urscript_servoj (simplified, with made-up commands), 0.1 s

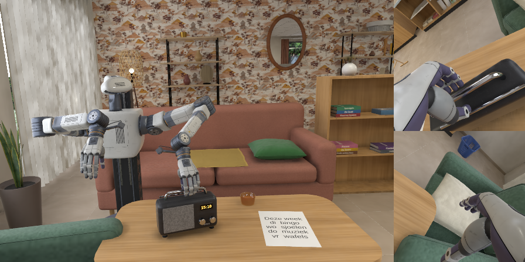R joints 101 8 -86 79 -115 85 -108, 622 62 300, 0 0 -100, 100 0 0, 96, tips 15 -12 123, 21 106 124, 4 106 125, -13 107 122, -28 104 102. L joints -46 120 30 103 69 -45 67, 585 409 181, 0 0 -100, -95 -30 0, 38, tips 15 -20 124, 21 -73 125, 4 -73 125, -12 -74 122, -27 -76 110. Torso joints 436. Base. Camera 1768 458 676, -98 1 -19, 1 100 -3
right: servoj([1.7618, 0.1311, -1.5040, 1.3798, -2.0151, 1.4909, -1.8902])
right: rq_move(0)
right: set_thumb([0.015, -0.012, 0.123])
right: set_index([0.021, 0.106, 0.124])
right: set_middle([0.004, 0.106, 0.125])
right: set_ring([-0.013, 0.107, 0.122])
right: set_little([-0.028, 0.104, 0.102])
left: servoj([-0.8022, 2.0892, 0.5179, 1.7960, 1.2101, -0.7885, 1.1726])
left: rq_move(154)
left: set_thumb([0.015, -0.020, 0.124])
left: set_index([0.021, -0.073, 0.125])
left: set_middle([0.004, -0.073, 0.125])
left: set_ring([-0.012, -0.074, 0.122])
left: set_little([-0.027, -0.076, 0.110])
set_torso([0.436])
set_base([0.000, 0.000, 0.0000])

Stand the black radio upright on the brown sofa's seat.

left: servoj([-0.8134, 2.0913, 0.5172, 1.7962, 1.1952, -0.7800, 1.1862])
left: rq_move(153)
left: set_index([0.021, -0.074, 0.125])
left: set_ring([-0.012, -0.073, 0.122])
